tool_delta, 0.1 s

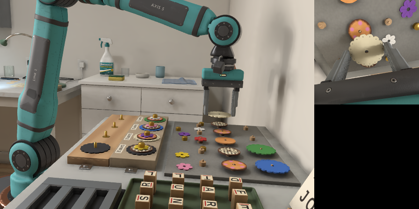R 186 193 855, 0 100 0, -99 0 11, 66. Camera 264, 1 21 98, 100 -3 0

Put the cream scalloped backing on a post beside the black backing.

R532566500499500500497
